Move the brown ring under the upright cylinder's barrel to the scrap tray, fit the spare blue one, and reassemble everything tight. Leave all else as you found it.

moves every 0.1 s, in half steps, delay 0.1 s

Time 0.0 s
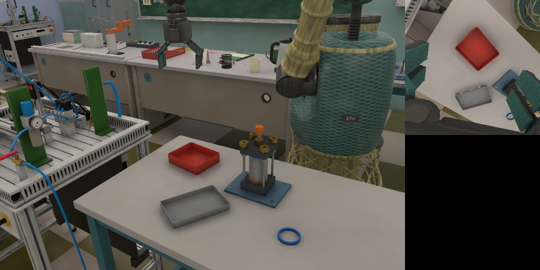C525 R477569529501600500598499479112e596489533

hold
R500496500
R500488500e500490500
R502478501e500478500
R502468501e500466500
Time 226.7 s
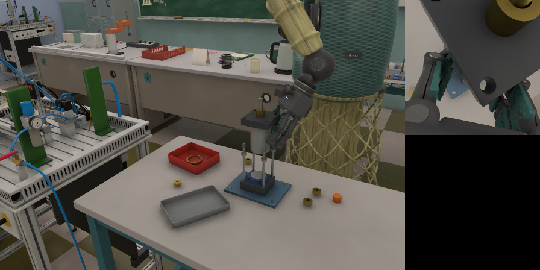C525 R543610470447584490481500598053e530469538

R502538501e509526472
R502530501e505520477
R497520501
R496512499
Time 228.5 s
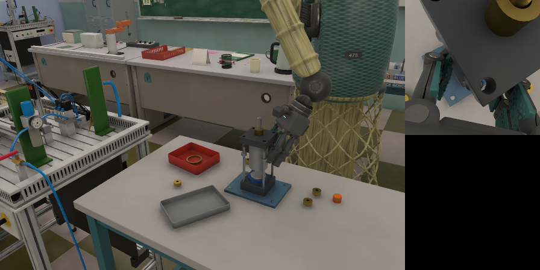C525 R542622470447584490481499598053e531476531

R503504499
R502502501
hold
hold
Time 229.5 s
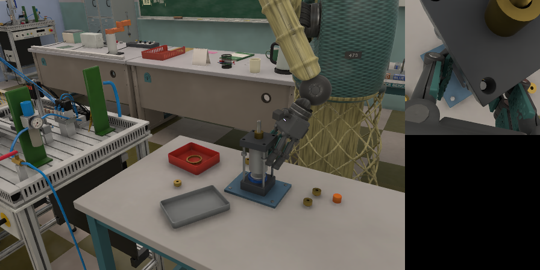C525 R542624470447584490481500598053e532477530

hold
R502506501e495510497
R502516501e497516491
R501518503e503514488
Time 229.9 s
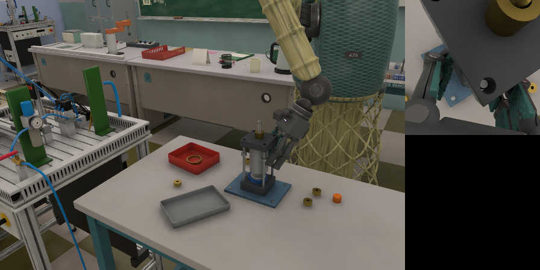C525 R543625470446584490481500598053e531478530

R502514501e507508490
R502510501e507508490
R502506501e505506492
R502506501499494502500e503502495
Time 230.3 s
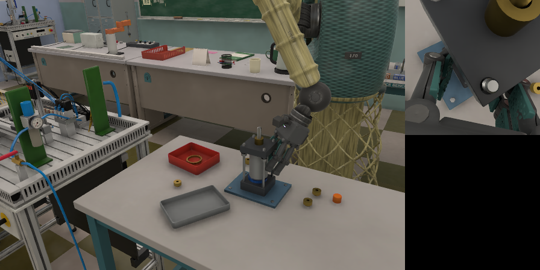C525 R542629470446584490481499598053e531481528

R502508501499490502500e502504497
R502508501499500502500e503506495
R503510499500512500500e504512491
R503510499500516500500e502512489
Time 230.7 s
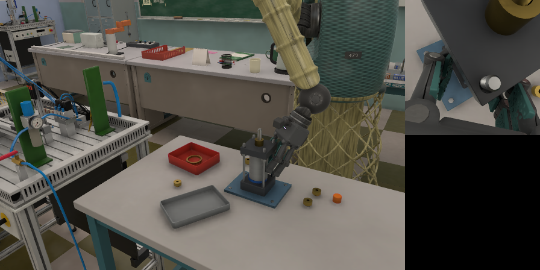C525 R542631471445583488479500598053e532482526

R502510501499512497500e500510493
R501510503499500497500e496506499
R501510503502490497500e491504503
R501510503502484497500e488502507
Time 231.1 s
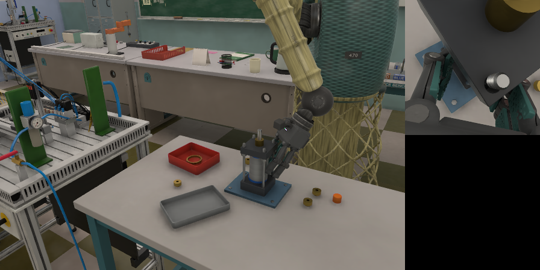C525 R543631470444582491485500599053e533483525

R500510500501484496500e488500507
R500510500501494496500e491504503
R501512498501506496500e494510498
R501512498501514496500e496514495
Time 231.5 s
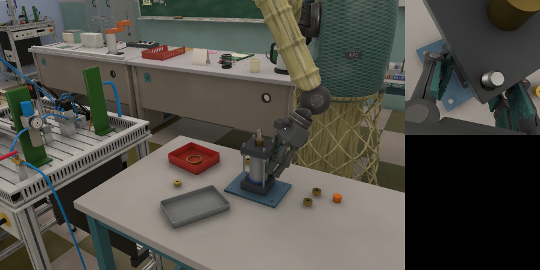C525 R542631471445582488478500598053e533482525

R502512501501516496500e494514494
R502512501501504496500e491510499
R501512503501492496500e488506504
R501512503501486496500e487504506
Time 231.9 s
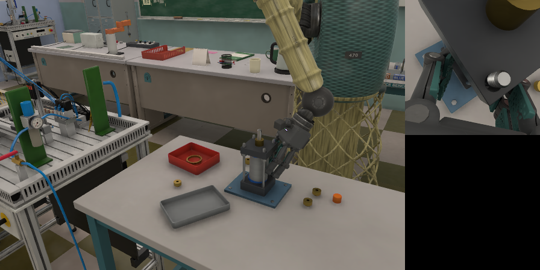C525 R543631470444582491484500599053e534483525

R500512500503486495500e489504505
R500512500503496495500e491506503
R501512498501504496500e493508500
R500506500e492504502
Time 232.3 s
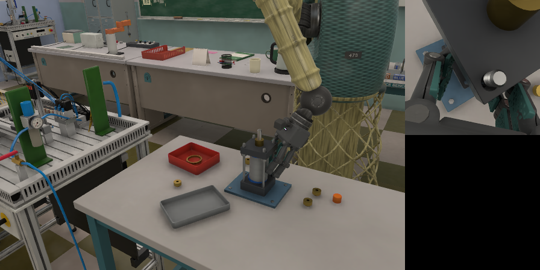C525 R542631471444582488479500598053e533482525

R500500500501502496500e488500507
R502498501e491500506
Re495500504
hold
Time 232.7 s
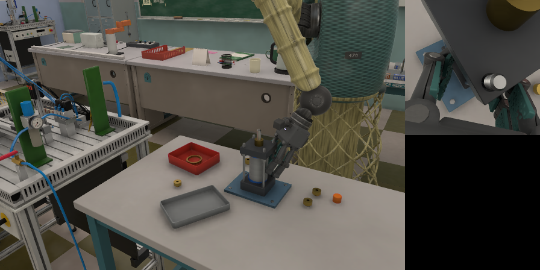C525 R542631470445583489481500598053e532482526

hold
hold
hold
R500504500502500497510
hold
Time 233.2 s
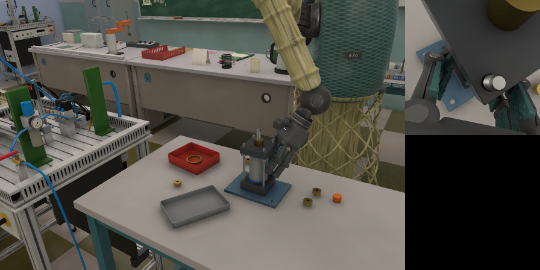C525 R542631470446583489481500598054e532482526

hold
hold
R506492502
R512480503
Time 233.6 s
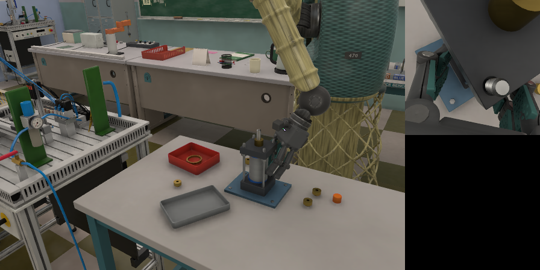C525 R543631471446584490481500598063e532482526

R521468504
R527456506
R528444504
R523436505e506458530
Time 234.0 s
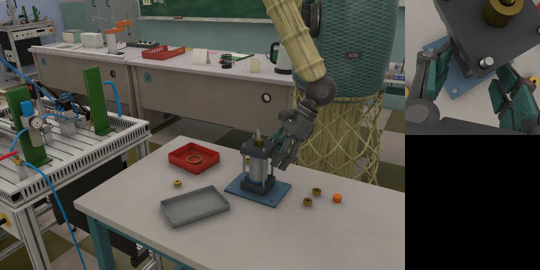C525 R547624471446584490481500598063e534478528

R514436504e499462535
R505442503e495466533
R500454500e497474527
R501468498e498482518
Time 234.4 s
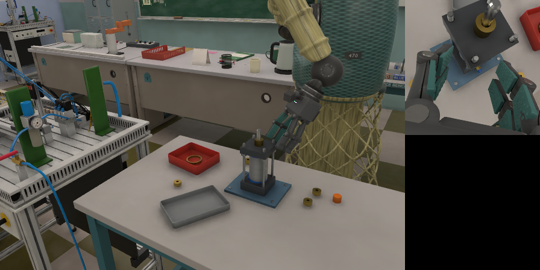C525 R550610472447584490481500598063e534469535

R500480500
R500486500
R500492500
hold
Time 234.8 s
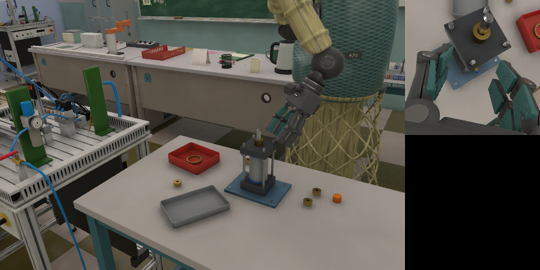C525 R549606472447584490481500598063e534466539

hold
hold
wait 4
R502514501498500511500
R502528501496500521505
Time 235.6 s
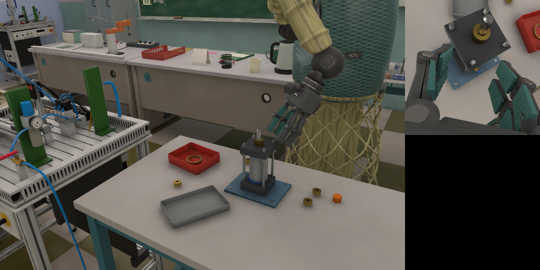C525 R549607472444582489481500598063e536466537

R504544501492500533500e584526426
R503554499491500542500e608544408
R500558500491498547500e622560401
R498552499491498547500e620570409
